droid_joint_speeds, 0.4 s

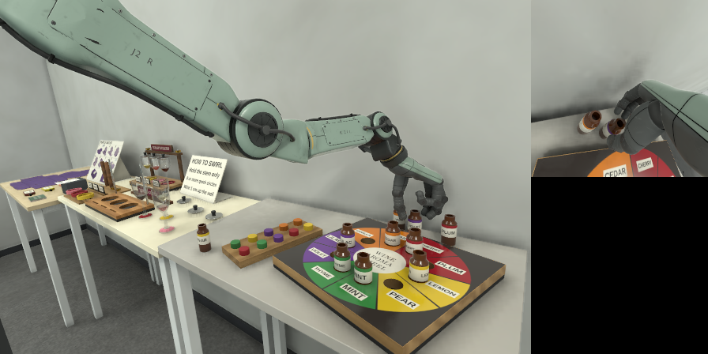R joints -21 48 42 -21 -59 37, 828 230 71, 0 0 -100, 98 -19 0, 46, tips 19 24 149, 31 88 150, 8 89 150, -13 48 79. Torso joints 692. Base. Camera 307 -401 384, 19 95 -24, 97 -22 -8

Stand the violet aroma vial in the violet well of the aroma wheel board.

[0.00, 0.02, -0.11, -0.02, 0.08, 0.04, 0.72, 0.000, 0.010, 0.001, 0.000, -0.014, 0.001, 0.000, -0.016, 0.000, 0.000, 0.000, 0.000, 0.000, 0.000, 0.000, 0.000]
